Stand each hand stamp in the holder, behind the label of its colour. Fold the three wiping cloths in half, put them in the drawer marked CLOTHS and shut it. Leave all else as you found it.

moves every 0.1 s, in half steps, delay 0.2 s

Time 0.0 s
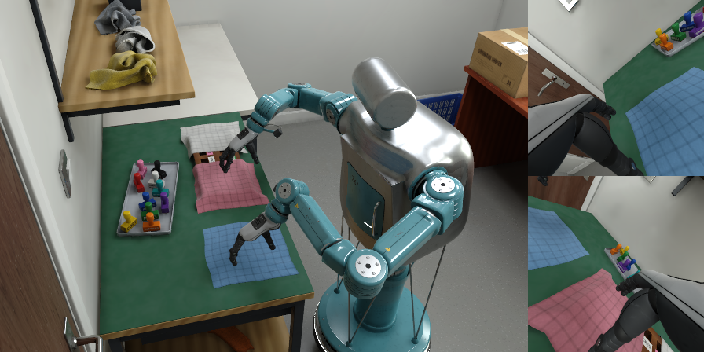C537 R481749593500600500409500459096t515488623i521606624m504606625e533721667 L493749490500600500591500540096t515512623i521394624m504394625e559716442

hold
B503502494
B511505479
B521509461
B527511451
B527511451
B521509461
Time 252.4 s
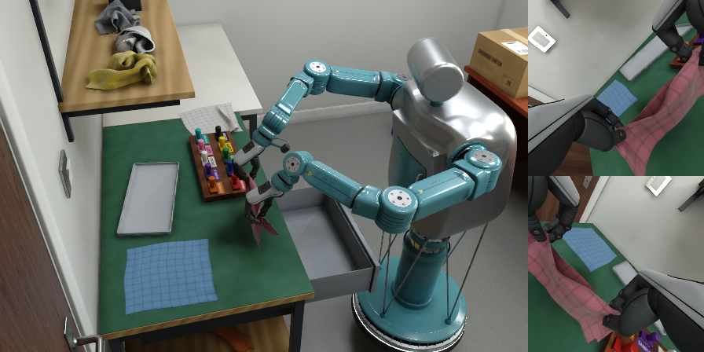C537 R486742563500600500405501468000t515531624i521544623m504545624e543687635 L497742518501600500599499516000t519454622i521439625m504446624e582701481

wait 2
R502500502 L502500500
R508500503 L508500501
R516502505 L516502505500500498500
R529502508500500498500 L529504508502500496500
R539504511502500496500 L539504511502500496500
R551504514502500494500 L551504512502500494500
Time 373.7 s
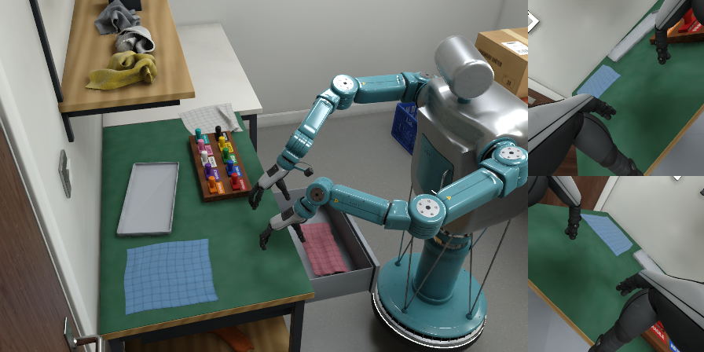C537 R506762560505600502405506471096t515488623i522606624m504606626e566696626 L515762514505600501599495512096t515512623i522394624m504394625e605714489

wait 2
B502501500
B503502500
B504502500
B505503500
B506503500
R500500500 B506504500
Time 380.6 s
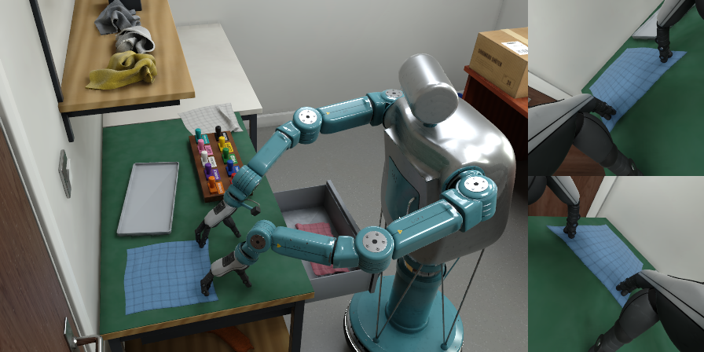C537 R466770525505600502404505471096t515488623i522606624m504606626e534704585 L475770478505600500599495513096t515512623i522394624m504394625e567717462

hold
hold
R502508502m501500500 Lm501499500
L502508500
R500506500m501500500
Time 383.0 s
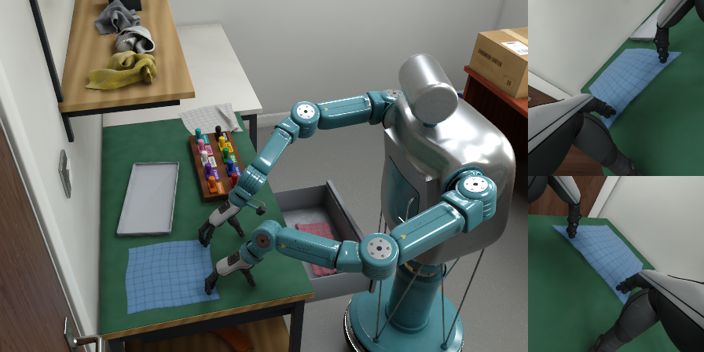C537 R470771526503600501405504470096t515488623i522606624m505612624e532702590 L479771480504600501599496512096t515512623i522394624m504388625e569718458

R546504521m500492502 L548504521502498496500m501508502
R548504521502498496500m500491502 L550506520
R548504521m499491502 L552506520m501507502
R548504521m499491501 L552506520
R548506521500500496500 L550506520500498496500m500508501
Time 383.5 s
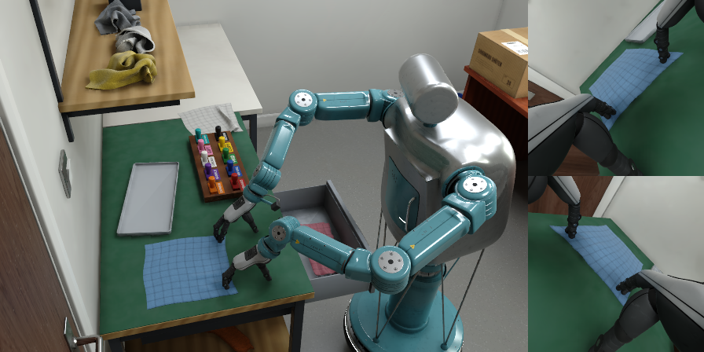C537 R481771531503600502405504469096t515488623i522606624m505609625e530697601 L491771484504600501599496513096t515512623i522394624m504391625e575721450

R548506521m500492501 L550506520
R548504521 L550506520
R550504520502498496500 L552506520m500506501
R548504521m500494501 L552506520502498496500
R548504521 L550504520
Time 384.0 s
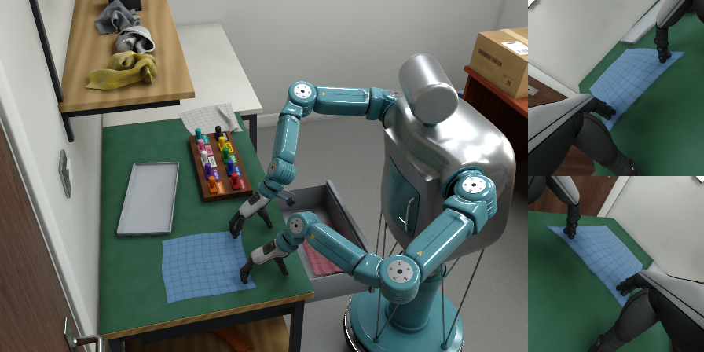C537 R493771536504600501405504469096t515488623i522606624m504605625e530694609 L503771490504600500599496514096t515512623i522394624m504394625e580723444

R547504519m500495501 L550504520
R545504519500498498500 L550506520
R543504519m500496501 L547506519500498498500
R537504517 L539506515
R531504514 L533504514m501504501
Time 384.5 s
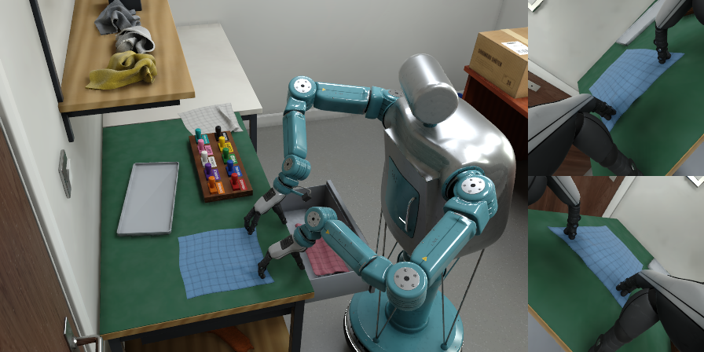C537 R504771541503600501406504467096t515488623i522606624m504605626e531692615 L515771495504600501599496515096t515512623i522394624m504395625e584725441

R523504510m500497500 L525506510
R517504507 L517506507
R510504503 L510506503
R506506504 Lm500504500
L504506502
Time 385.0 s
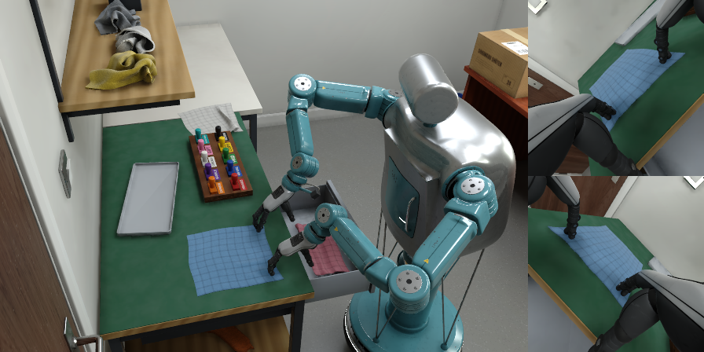C537 R510771543504600501406504467096t515488623i522606624m504606625e531692619 L521771497504600501599496516096t515512623i522394624m504394626e586727440

hold
R502504502m499496501
Lm500504501
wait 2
R500502502m499495502 L502504502
R498496500 L500498500
R494490498502502498500t500502501i500497501m500494501 L494492498t500497501i499502501m500506501
R484482497t500504501i500495501m500496499 L484484497t500495501i499504501m500506500
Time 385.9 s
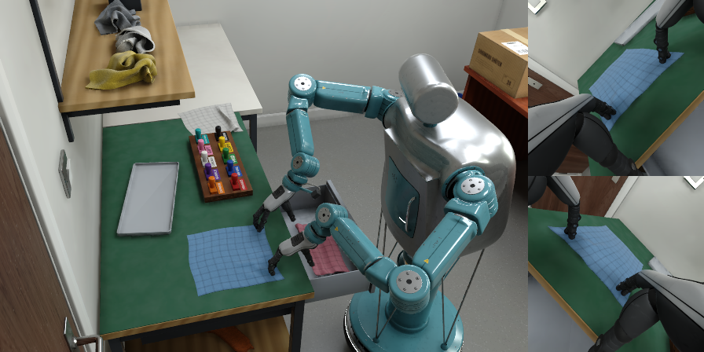C537 R510771543504600501406504466096t515488623i522606624m504606626e531692619 L521771497504600501599496516096t515512623i522394624m504394625e586727440

R471478492500502500500t500505501 L471478494500502500500i500505501
R455480489498502502500t500506501i500494500m500497499 L455478491500502502500t500495500i500503500m500504499
R443482486498500504500t500505501i500497501m500499500 L443482488498500504500t500496500i500500499m500502500
R435486485t500518503i499488502m500494500 L437488485498500504500
R433492483500500504500t500502500i500496500 L435492485t500496500i500499498m500503500
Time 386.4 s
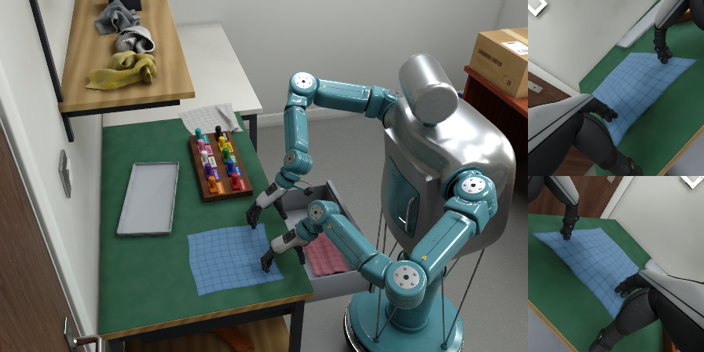C537 R503766542504600501405504468091t515493624i521599625m504600625e531690618 L514766496504600501599496515088t515506624i521404627m504402625e583725442

R433498483t500504499m500495500 L433498485500500504500t500494500i501503498m500505500
R435502485498500502500t500499498i500501499m500495500 L433502485t500494500m500505500e476488524
R437506485498500502500t500499499i500497500 L437506485t500495500i500501499m500505500
R439510486t500501499 L439508486m500501500
R445512486t500508500i500494500m500497500 L445512488t500493500i500504500m500502500
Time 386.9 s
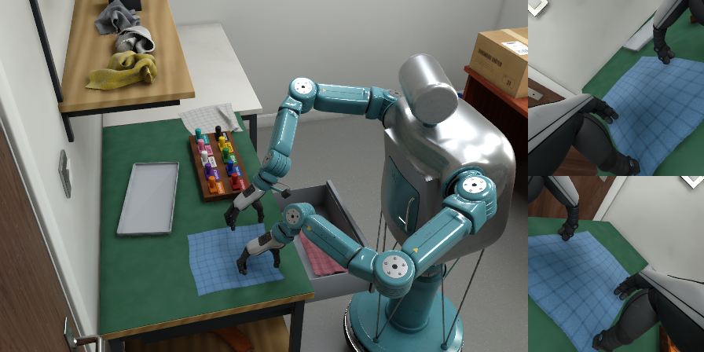C537 R485765537502600501405502468075t515503625i521593626m504592625e531691611 L496765492502600500599498515076t515498624i521408625m504407625e577722447

R453514487498500502500t500501500i500500499m500499500 L453514489498500502500t499500500i500503500
R463516491t500506500i500497500m500497500 L465516491t500501500i500502500
R476518496t500497500i500502500m500501500 L475518494
R486514497 L486516497500500502500
R492512499 L492512499
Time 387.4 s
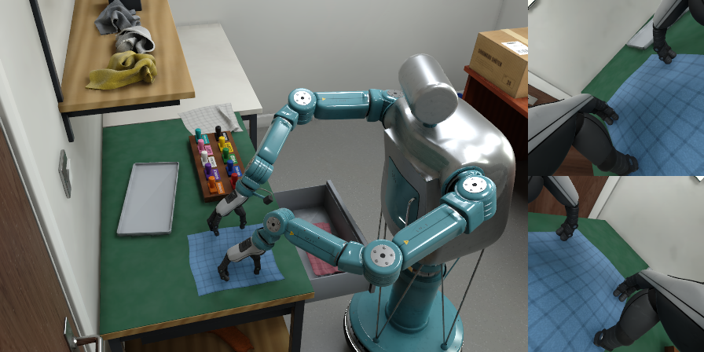C537 R473768534501600500405501468067t515507625i521588625m504589625e530697603 L484769489501600500599499515071t515496624i521410625m504409625e572721455

hold
L500504500
R500502500 L500502500
hold
hold
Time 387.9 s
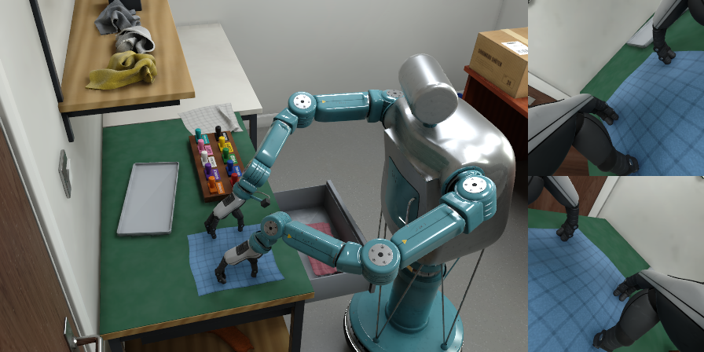C537 R471770534500600500405500468072t515504625i521590626m504591625e530699601 L482771488501600500599500515072t515496624i521410625m504409625e571722457

R500500500
hold
R500502500 L500504500
R500506500 L500508500
R500510500500500502500 L500510500
R498512498 L500512498500500500500
R498512498 L500512498
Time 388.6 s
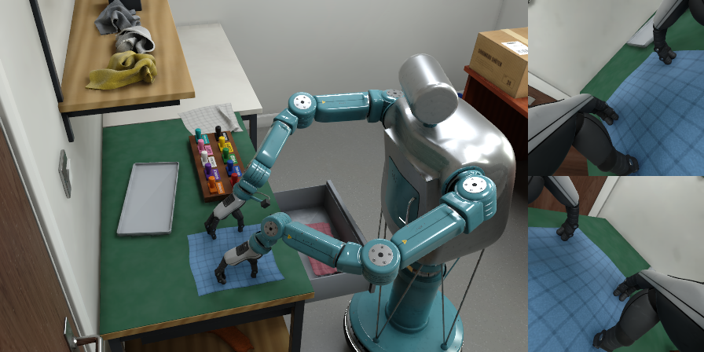C537 R471771534500600500405500468072t515504625i521590626m504590625e530700601 L482771488500600500599500515072t515496624i521410625m504410625e571722457

R500512500500500500500 L500512498502500500500
R500512500t500501500
L500512498500500500500m500499501
Rm501501501
hold
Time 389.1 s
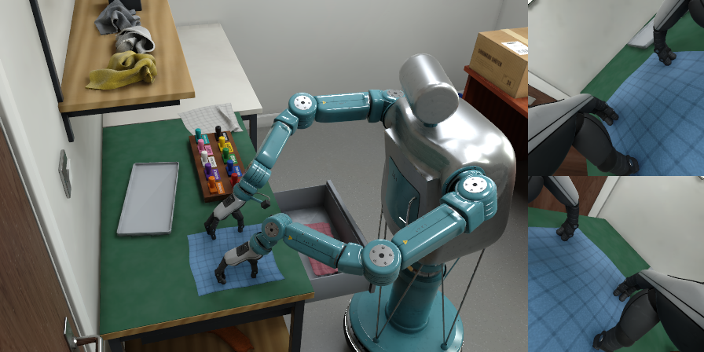C537 R471771533499600500405499468073t515503624i521590626m504590625e530700601 L482771488499600500599501515072t515497624i521410625m504410625e571723457

Lt500499501m500498501
hold
R498510500t501502500
hold
Lm500497500
L500512498
Rm501502500
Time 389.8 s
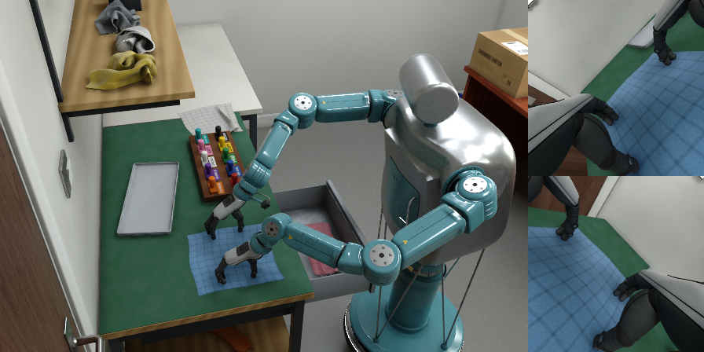C537 R471771534499600500405499468073t515502624i521590626m504589625e530700601 L482771488499600500599501515072t515497625i521410625m504411626e571723457

Rt501503500
Rm501503500
Lt500500499
Rt500504500 Lm500497500
hold
Ri500498500m500500501 Lt500498500m500499500
Rt500508500i500497500m500498500 Lt500492500i500505500m500502500
R500512498t500515500i500492500m500495500 L498512498t501485500i500509500m500505500
Rt501526499i500486500m500491500 Lt501475499i500515500m500509500
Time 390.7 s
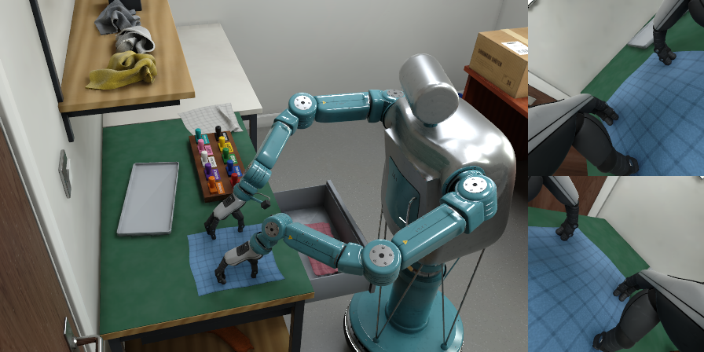C537 R471771534499600500405499468072t515503624i521589626m504590625e530700601 L482771488499600500599501515072t515497624i521410625m504410625e571723457

Rt503538495i499479498m500487499 Lt502464495i500520498m500514499
R496512500t503536493i499480497m500487498 Li500518498m500513499
Rt503526494m500491498 Lt502478496m500509499
Rt500503499i500497499m500498500 Lt500499500i500502500m500502500
Rt499482505i501507502m500505502 L506510498t499517504i500493501m500496501
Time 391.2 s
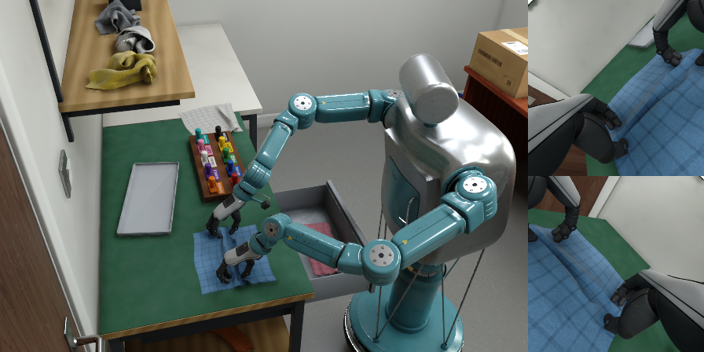C537 R471772533499600500405499467020t517537620i520570624m504575624e530700601 L481772488498600500599502515022t516464620i521430624m504424624e571723457

R502508504t498472506i501512502m500508502 Lt499525504i500488501m500492501
Rt499476504i501513502m500508502 Lt499522503i500487501m500493501
Rt499481502i500512501m500507501 Lt499519502i500488501m500494501
Rt499482501i500508500m500505501 Lt499519501i500491500m500495501
Rt499481500i500503499m500504500 Lt499519501i500496500
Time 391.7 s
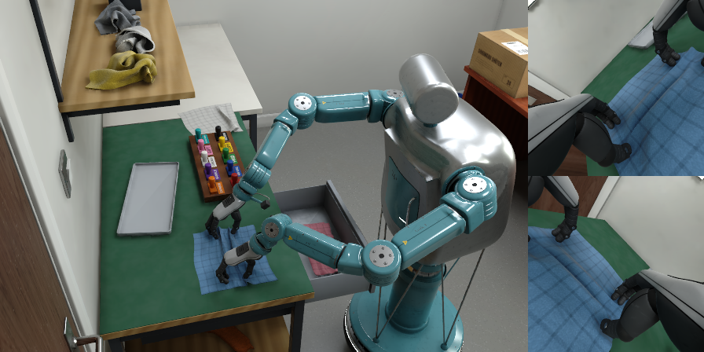C537 R470771533499600499405498468042t516523624i521581626m504580625e530700601 L482771488498600500599502515043t516477623i521420625m504419625e571723457

Rt499482500i500499500m500503500 Lt499519500i500501500
Rt499484500i500497500 Lt499518499i500503500
Rt499494500m500498500 Lt499506500m500502500
Rt500503500i500498500m500499500 Lt500497500i500502500m500501500
Rt500516498i500492499m500495499 Lt501479498i500510499m500506499
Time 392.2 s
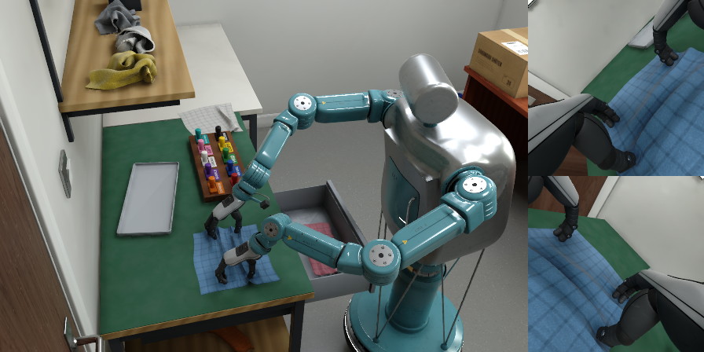C537 R470771533499600500405499468057t516512624i521583626m504584625e530700601 L482771488499600500599501515060t515491624i521416625m504416625e571723457

Rt501526495i499485498m500491498 Lt502465493i499520497m500512498
R500512502t503534492i499480497m500487498 Lt504455487i499525495m500516497
R496512502t503527493m500489498 Li499520495m500515497
Rt501508499i500489499m500492500 L502510498t501488497i500510498m500513499
Rt499496503i500494499 L504510500t497533510i501482504m500494503
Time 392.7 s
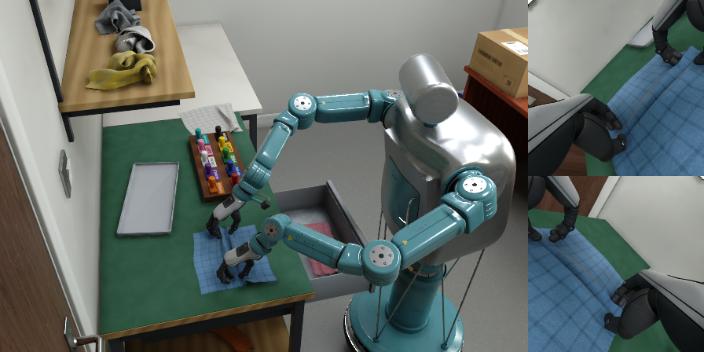C537 R470772533499600499405499467018t517539619i521571624m504574623e530700601 L482772488498600500599502515007t518454617i520439622m504426623e571723457

R500500500500500500500t498491504i500498500m500498501 L500500500500500500500i501480504m500488504
Rt499495503i500496500m500498501 Lt498529506i501477503m500486503
Rt499499501m500497500 Lt499519502i501485501m500489502
Ri500497500 Lt500515500i500497500m500492501
Rt500503500i500497500m500497500 Lt500514500i500503500
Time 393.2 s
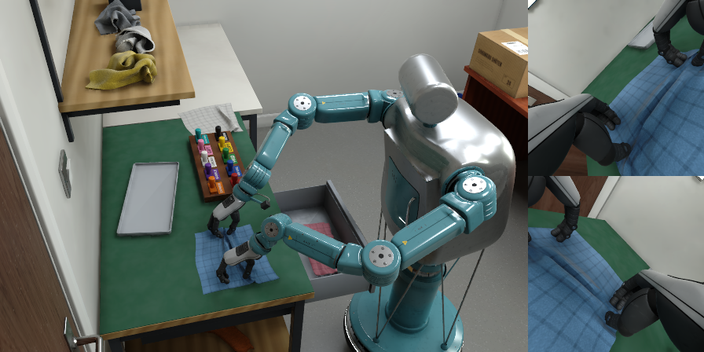C537 R470772533498600499405498467014t516537622i521565624m504567624e530700601 L481771488498600500599502515041t515477624i521420626m504422626e571723457

Rt500502500 Lt500512500i500505500m500496500
Rt500499501i501500500 Lt500512500m500497500
Rt500497501i500501500 Lm500498500
Rt499496501
Ri500501501m500500501 Lm500501500
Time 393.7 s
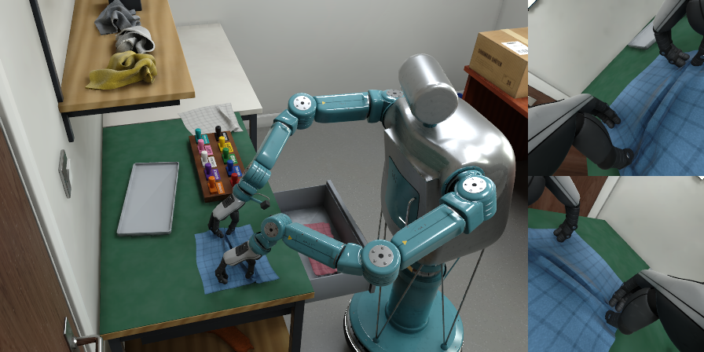C537 R470771533498600499405498468009t516539622i521562624m504564624e530700601 L481771488498600500599502515051t515485624i521421626m504418626e571723457

Rt499496501i500502501 Lt500508501
Lm500501500
Lt500506501m500501500
Lm500502500
Rt500498501
Lt499505500
L500500500t499504500m500501500
hold
Lt499502500
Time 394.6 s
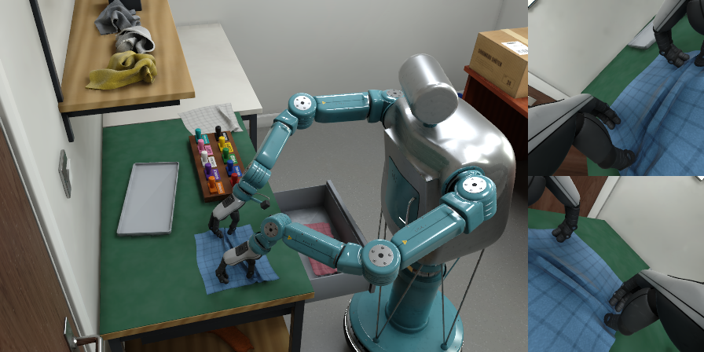C537 R470771533498600499405498468014t515535624i521564625m504564625e530700601 L481771488498600500599502515051t515487625i521422626m504421626e571723457

hold
L500502500t500501500i500498500m500498500
Rt500493501i500505500m500505500 L500504500t500501500
Rt500484501i500512500m500512500 L502508498t500499500
Rt500480501i500515500m500516500
Rt500480500 Lt500496500i500503500m500502500
Rt500483500 Lt501491499i499507499m500504499
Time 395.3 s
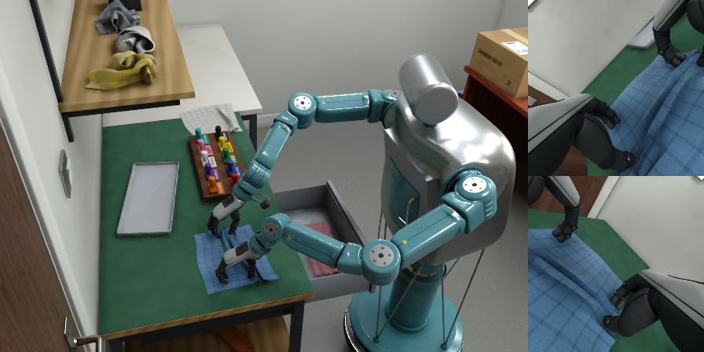C537 R470771533498600499405498468029t515528624i521572625m504571625e530700601 L481771488498600500599502515055t515490625i522420626m504420626e571723457

Rt500486499 Lt501487499i499509499m500505499
Rt500489500 Lt501488499m500505499
Lt500491500
Rt500499500i500499500 L498506498t500494499m500502500
R498502500t500508500i500496500m500498500 L498504498m500502500
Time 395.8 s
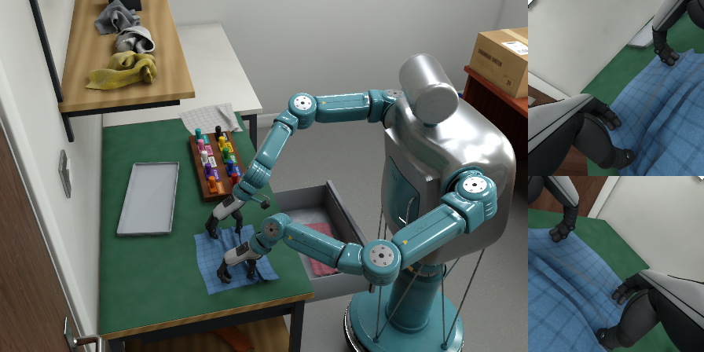C537 R470771533498600499405498468056t515510624i521580625m504580625e530700601 L482771488499600500599501515043t515485624i521429625m504425625e571723457

R498500500t500515499i500492499m500496499 Lt500501500i501492501m500495501
R498498500t501517499i500491499m500495499 L498502498t500504501i501491501m500493501
R498498500t500512499 L498500498t500505501
R498496500t500504500i500498500m500497500 L500498500m500497500
R500494500t500494501i500506501m500503501 L502496500500498500500t500510500i500494500m500494500
R500492500t500483502i500515502m500512502 L502494500t500515499i500489500m500489500
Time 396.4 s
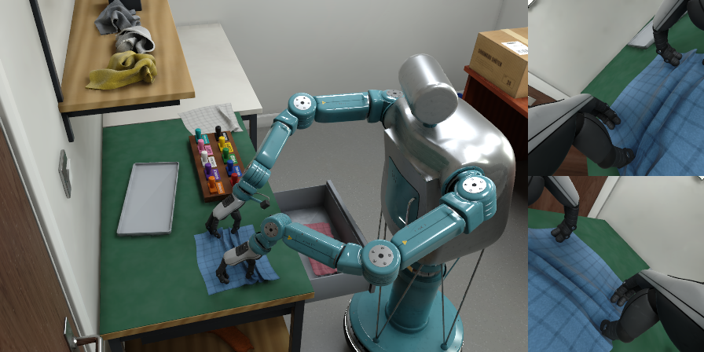C537 R470771533499600499405498468034t516524623i521571624m504576624e530700601 L481771488498600500599502515049t515485625i521421626m504420625e571723457

R500492500t500478501i500520501m500517501 L502490500t500512500i500488500m500489500
R500492500 L502490500t500506500
R502492500500500502500i500508499 L504490502
R502492500 L504492502498500502500
R500492500t500498500 L504492500
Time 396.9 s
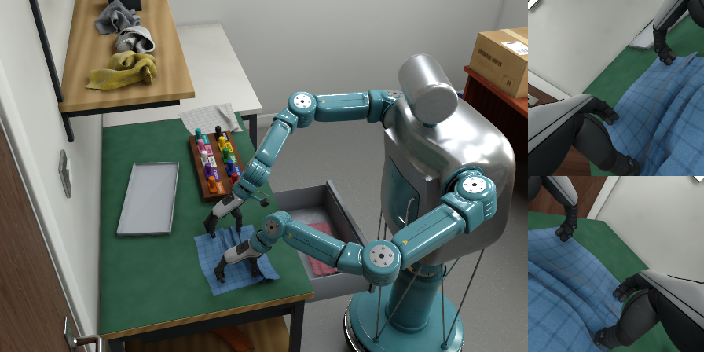C537 R470769533498600499405498468070t516505625i521590626m504590626e530699601 L482769488498600500599502516076t515499625i522408626m504409625e571722456

R500492500t500496500i500503500m500503500 L504492500t500504500i500496500m500495500
R500494500498500502500t500491500i500508500m500508500 L504492502t500509500i500490500m500490500
R502496500t500487499i500512499m500513500 L504496504t500512498m500487500
R502496502i500510499m500511500 L506498502i500492498
L508498501500500502500
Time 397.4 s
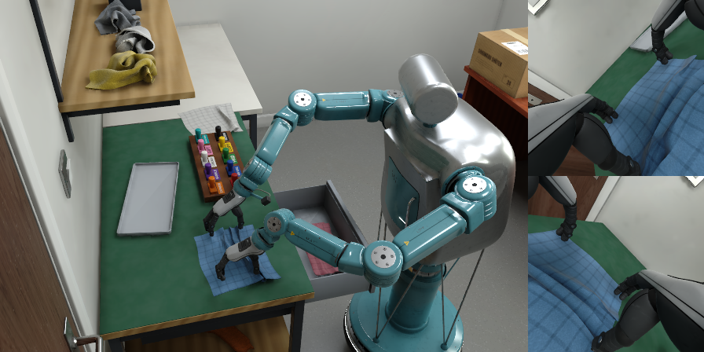C537 R470767533497600499405497468083t515498625i521596625m504595626e530697602 L483767488497600499599503516086t515503625i522402626m504403626e572722455

R502498500 L508498501
R504498500 L508498501
R502496502 L506500502
R502496502500500502500 L506500504
L508498503
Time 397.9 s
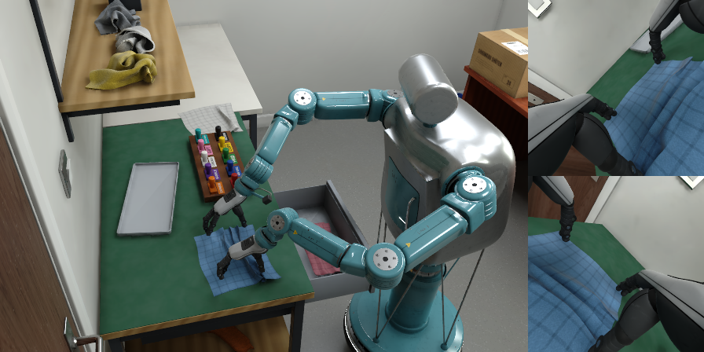C537 R471766533497600499405496468096t515488623i521606624m504606626e530697603 L485766489496600499599504516096t515512623i521398625m504394625e573722454

R502498500 L508498501
R502496500 L508498501500500502500
R502496500 L506498502
R502498500 L506500500
L504500500
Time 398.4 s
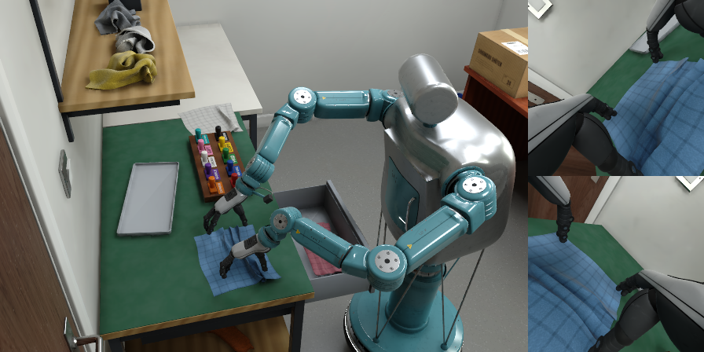C537 R472765533496600499406495468096t515488623i521606624m504606626e530696604 L487766490496600499599504516096t515512623i521398625m504394625e574722452

R502500500
hold
hold
hold
L500500502
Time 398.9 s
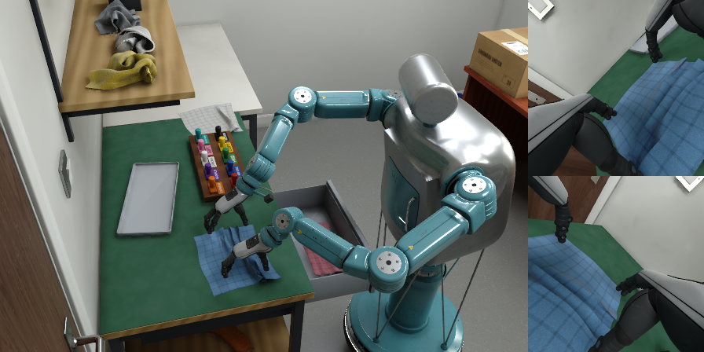C537 R472765533496600499405495468096t515488623i521606624m504606626e530696604 L488766489495600499599505516096t515512623i521398625m504394625e574723452

hold
hold
R500500500
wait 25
R500500500500500502500
L502500500
R502502500498500502500 L502502502500500502500
R502504500498500504500 L502504502498500504500
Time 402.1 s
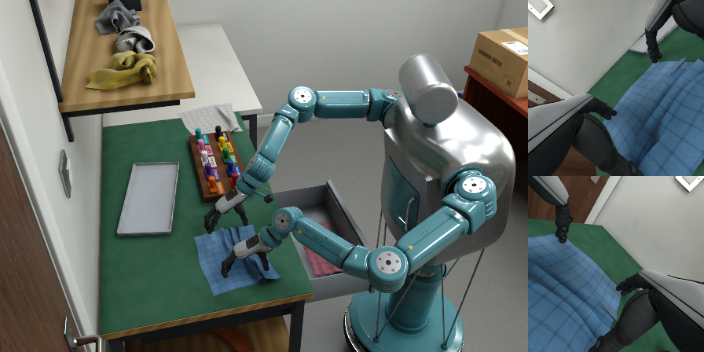C537 R472765533495600499406495468096t515488623i521606624m504606626e530696604 L488766490495600499599505516096t515512623i522397625m504394625e574723452

R502508502498500504500 L504506504498502504500
R502508500498500504500 L504506504500502504500
R504508500498500504500 L504506504500500506500
R504506500498500504500 L504506504498500506500
R504506500498500504500 L504506504498500506500
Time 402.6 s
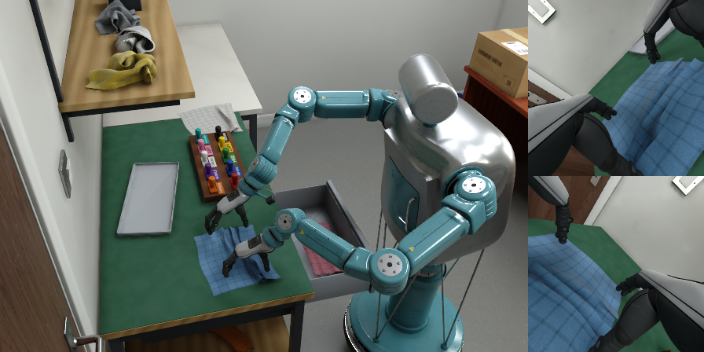C537 R472766533492600497406492468096t515488623i521606624m504606626e530696605 L488767490493600499599508515096t515512623i522397625m504394625e575724451

R504506500498500506500 L504506504
R504506500 L504506504500500504500
R504506500498500504500 L502504504498500504500
hold
R500504500 L500500502500500502500
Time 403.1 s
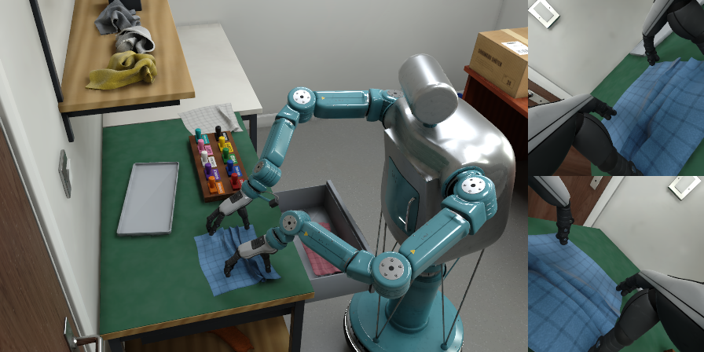C537 R473768533488599496406487468096t515488623i521606624m504606626e530697606 L489768491488599498598512515096t515512623i522396625m504394625e577726450

hold
R500500500
L500500500
hold
hold
hold
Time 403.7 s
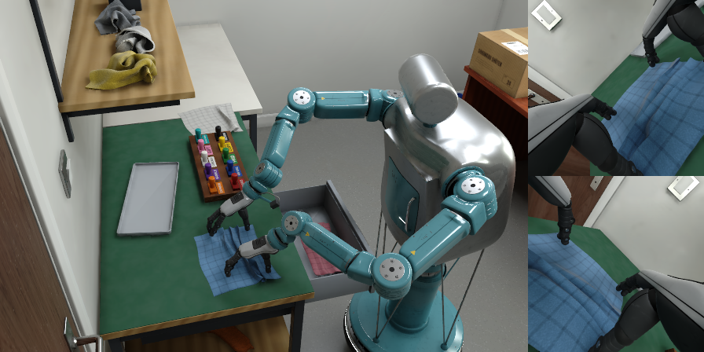C537 R473768533487599495406486468096t515488623i521606624m504606626e530698607 L489768492486599498598514515096t515512623i522396625m504394625e577727450

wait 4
R500502500 L500502500
R500504500 L500504500
R500506500 L500506500
R500506500 L500506500
R500506498 L500508500
R500506498 L498508500
R500508500 L498508498
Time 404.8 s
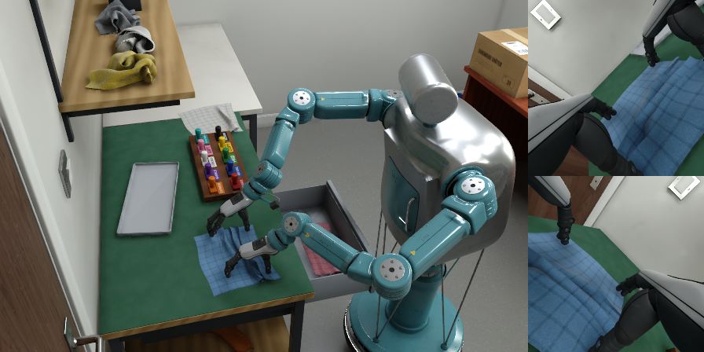C537 R473769533487599495406486468096t515488623i521606624m504606626e530699607 L489769492486599498598514515096t515512623i522396625m504394625e577727450

R500508500 L500510498
hold
hold
Lt501500500
L500508498
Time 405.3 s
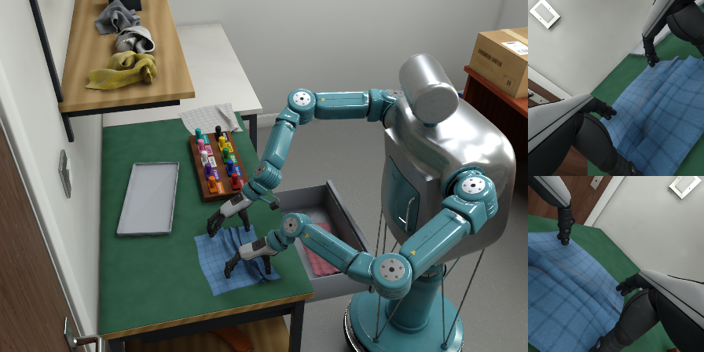C537 R473770533487599495406486468096t515488623i521606624m504606626e530699606 L489770492486599498598514515096t515512622i522396625m504394625e577727450

R500506500
Lt501499500
L500506500
Lt501498500
Rt501501500 Lt501497501
Lt502495501
hold
Rt502502500 L500506498
hold
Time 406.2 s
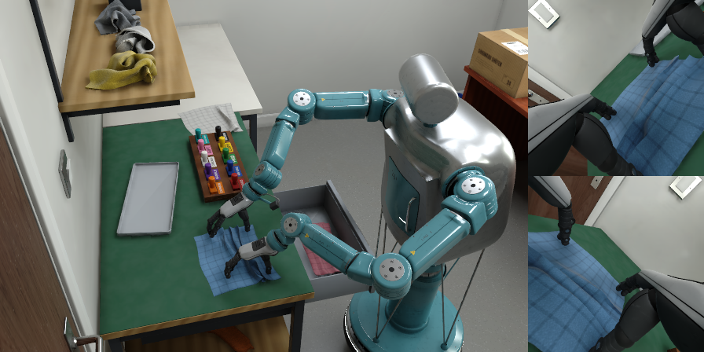C537 R474770533487599495406486468096t515488622i521606624m504606626e530699606 L489770492487599498598513515096t515512622i522396625m504394625e577727450

Rt502503500
Rt502504501
Rt502504501
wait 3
R502504500 L500506500
R506504502 L504506502
R510506505 L508506503
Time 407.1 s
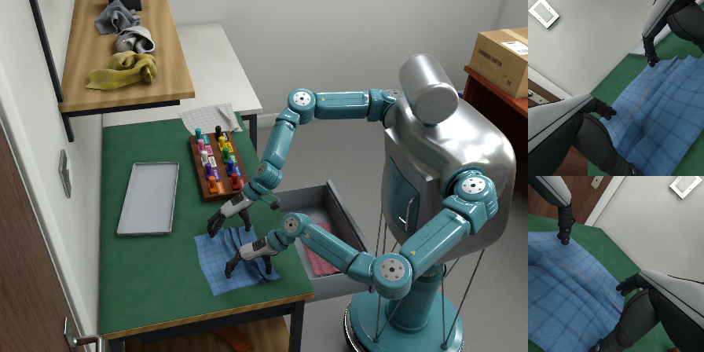C537 R474770533487599496406486468096t515489622i521606624m504606626e530699606 L490770492487599498598513515096t515511622i522396625m504394625e577727450

R515506507 L512508505
R521508509t502500500 L517508509
R523508510 L519510511
R525510510t502496500 L521510511t504503500
R525510512 L523510510t506504500
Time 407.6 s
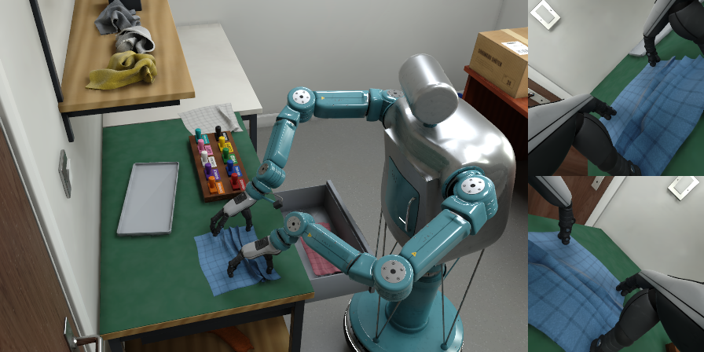C537 R476770534487599495406486468094t516497624i521606624m504606626e530698609 L492770492486599498598514515094t514504623i522396625m504394625e578728449

R527510512 L523510510
R527512512t501491498 L523512510t507507500
R527512512 L521512511t507508499
R527512512t500490498 L523512512
R525510512 L523512514t507510498
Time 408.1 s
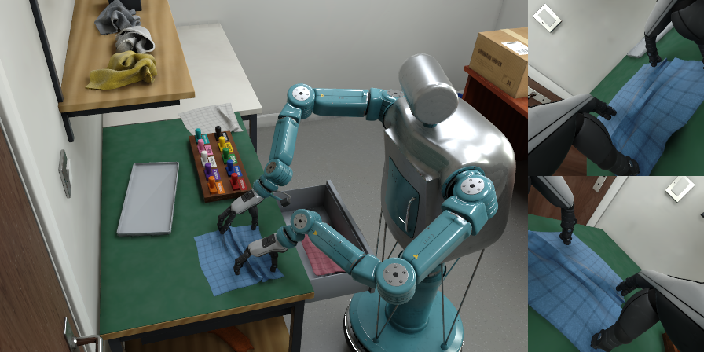C537 R482770537487599495406486468089t518503625i521606624m504606626e530698613 L496770495486599498598514515089t514498625i522396625m504394625e580729448

R525510514t499490498 L521512515t507510498
R523512518 L519512517t507510498
R522510520t498491498 L519510519
R520510521 L518510521
R520510523t496491499 L516510521t506508499
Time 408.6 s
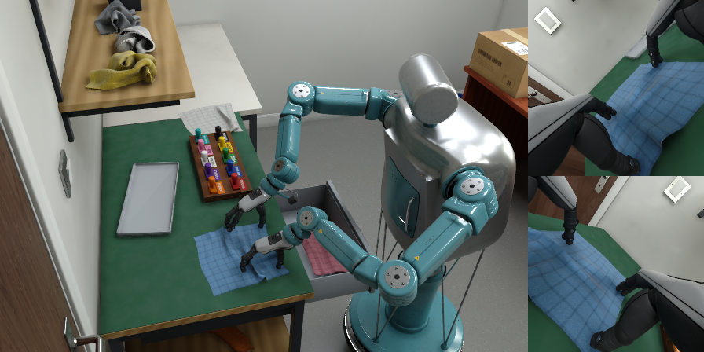C537 R488770540487599495406486468089t519502624i521606624m504606626e531697617 L501770497486599498598514515089t517499624i522396625m504394625e581730448

R520510523t495492499 L516510521
R520512525 L516510523
R520512523t494492499 L516510523t505506499
R520510525 L516510521
R520510525t494492498 L516510521
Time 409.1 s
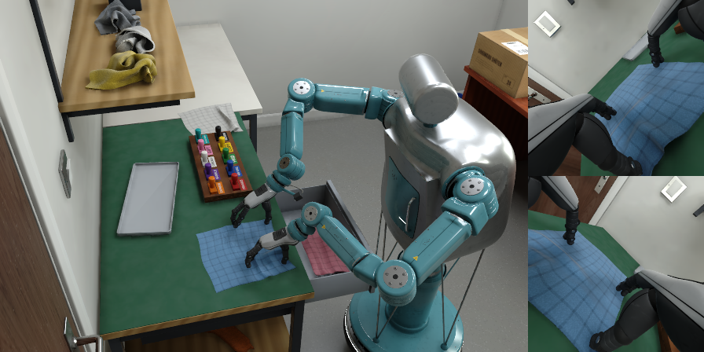C537 R492770544487599495406486468090t519501624i521606624m504606626e531697622 L504770502486599498598514515092t517502624i522396625m504394625e581731449

R518512525t494492498 L516510521
R516510521 L516510521
R513510517t494492499 L513510517
R509510515 L509510513
R507510512t494493499 L507508510t505506499
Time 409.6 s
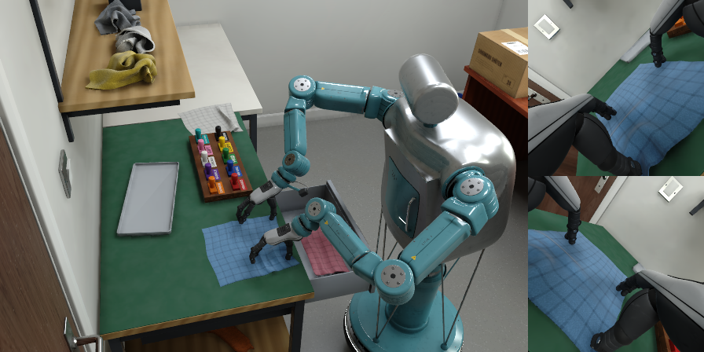C537 R496770549487599495406486468090t518501624i521606624m504606626e533697627 L507770506486599498598514515092t516502624i522396625m504394625e580733451

Rt494493498
Lt504506499
hold
Lt503505499
hold
